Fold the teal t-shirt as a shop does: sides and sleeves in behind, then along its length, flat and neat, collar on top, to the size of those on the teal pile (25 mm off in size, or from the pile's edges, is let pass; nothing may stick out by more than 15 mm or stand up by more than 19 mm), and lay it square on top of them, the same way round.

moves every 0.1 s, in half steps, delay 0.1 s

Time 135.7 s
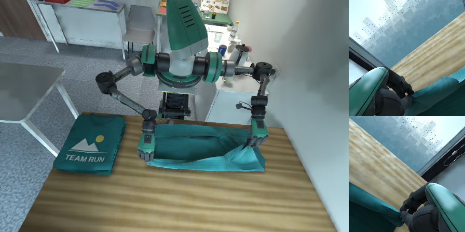C550 R494687337500598478498478402000t517547621i522557626m505555624r488550622l472552610e425646424 L618667354500598480501520598000t516452621i524444626m504446625r487450622l472448609e657633464

R501502520494500500500 L499526540496504500500
R499502519494500500500 L499526540498506499500
R499504519494500500500 L498530542498506499500
R499508519493500501500 L500532541498506499500
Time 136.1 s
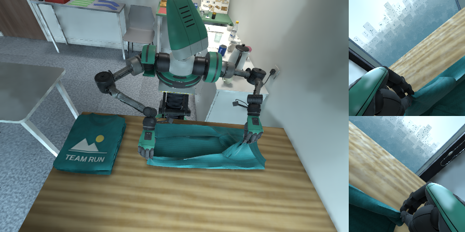C550 R493687341500596473498473404000t517547621i522557626m505555624r488550622l472552610e423647426 L618673363499598478504522597000t516452621i524444626m504446625r487450622l472448609e658649471

R501512520493500501500 L499536540497504501500
R501512518493500501500 L499536539497504501500
R499512517494500500500 L500536537498506499500
R499512517494500500500 L502534533500506500500
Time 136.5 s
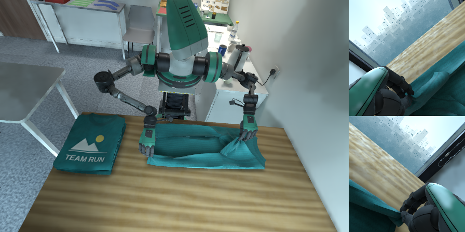C550 R494689344499595469498469405000t517547621i522557626m505555624r488550622l472552610e421649429 L618680370498597476508524597000t516452621i524444626m504446625r487450622l472448609e654663480

R499512517 L499532530500506500500
R500512515496500500500 L499530528500506500500e485524537
R499514513496500500500 L500530526500506500500
R500514511496500500500 L501530524502506501500
